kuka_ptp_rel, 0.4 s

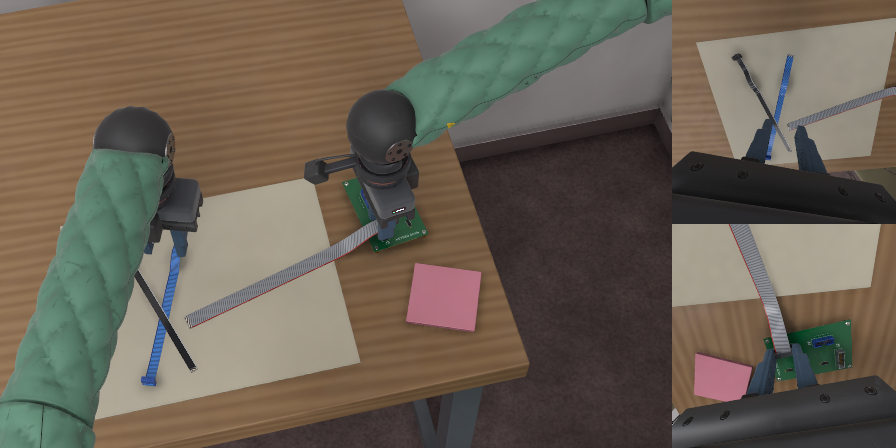R joints 110 40 -110 113 -80 77 6, 701 -118 38, 0 0 -100, 90 -44 0, 24. L joints 108 34 -103 91 104 -86 2, 845 129 116, 0 -1 -100, -80 -60 1, 32. Torso joints 470. Camera 163 498 1308, 38 -38 -84, -73 -69 -2

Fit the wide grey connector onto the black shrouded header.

R: PTP_REL {A1 -0.51, A2 -0.11, A3 -0.21, A4 -0.02, A5 -0.67, A6 -0.46, A7 0.33}
R: GRIP(0.0)
L: PTP_REL {A1 -0.05, A2 -0.06, A3 -0.01, A4 -0.16, A5 0.02, A6 -0.02, A7 -0.10}
